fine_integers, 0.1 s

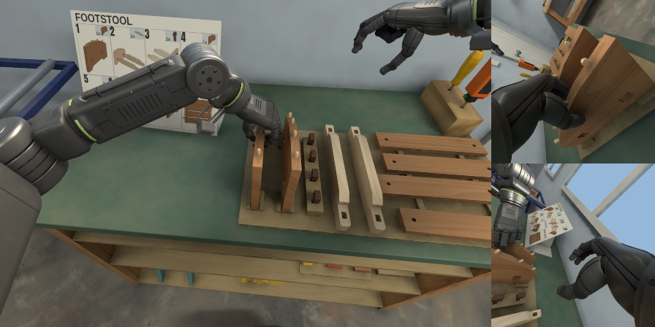R 560 -263 1047, 24 24 -94, 66 67 34, 50, tips 13 8 104, 20 70 105, 5 71 105, -8 34 56, -18 33 50. L 521 -64 892, 25 -4 -97, 17 99 0, 19, tips 13 -22 105, 20 -54 106, 5 -53 105, -8 -34 56, -18 -33 50. Base. Head -4 51. Camera 153 -7 1273, 62 -4 -79, -6 -100 0
56027,-26266,104746,11303,27433,4819,4959,1292,829,10443,1957,7035,10543,547,7063,10528,-833,3396,5572,-1752,3287,5011,52077,-6437,89207,2393,28743,-302,1888,1310,-2200,10479,1960,-5351,10551,536,-5345,10523,-828,-3400,5589,-1820,-3323,5041,0,0,0,-632,8831

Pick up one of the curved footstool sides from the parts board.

56032,-26257,104750,11305,27434,4809,4952,1299,883,10449,1954,7023,10553,544,7034,10530,-769,3397,5574,-1800,3290,4947,52094,-6435,89230,2391,28740,-297,46,1260,-2750,10479,1960,-4752,10551,536,-4846,10523,-828,-3400,5595,-1777,-3283,4983,6,1,0,-627,8830
